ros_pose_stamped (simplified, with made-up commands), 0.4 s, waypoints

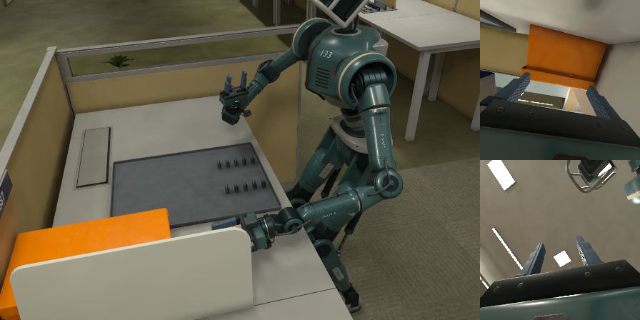R 368 -212 323, -11 29 95, -94 -34 -1, 60. L 576 455 112, 99 2 -11, -2 100 1, 110. Base. Camera 692 1362 949, -17 -83 -53, -97 22 -4
right_pose: {position: {x: 0.3684, y: -0.2124, z: 0.3228}, orientation: {x: -0.128, y: 0.087, z: 0.808, w: 0.569}}
right_gripper: {position: 0.0600}
left_pose: {position: {x: 0.5764, y: 0.4545, z: 0.1121}, orientation: {x: -0.002, y: 0.745, z: 0.011, w: 0.667}}
left_gripper: {position: 0.1097}
base: {forward: 0.0000, left: 0.0000, turn_left: 0.000}

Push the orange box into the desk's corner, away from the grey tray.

finished: true
